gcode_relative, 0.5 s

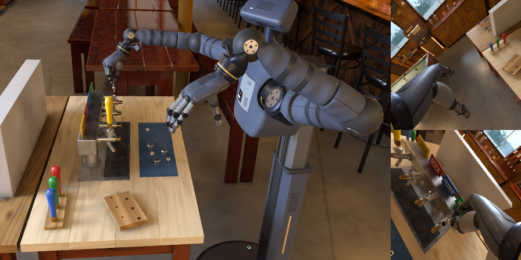R 573 -540 260, -1 0 -100, 92 40 -1, 0, tips 15 39 124, 17 55 125, 7 45 63, -10 43 56, -22 42 51. L 403 440 528, 0 0 -100, -100 0 0, 96, tips 15 12 123, 21 -106 124, 4 -106 125, -13 -107 122, -28 -104 102. Base. Camera 609 1285 969, -21 -86 -47, -98 20 6

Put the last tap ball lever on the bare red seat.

T1 G91 G1 X1.0 Y-2.4 Z-0.4
T1 M100 (thumb) -1.1 -6.4 2.7
T1 M100 (index) -1.6 6.0 2.0
T1 M100 (middle) 0.0 -0.1 1.3
T1 M100 (ring) 0.1 -1.1 2.2
T1 M100 (little) 0.7 -1.0 2.1
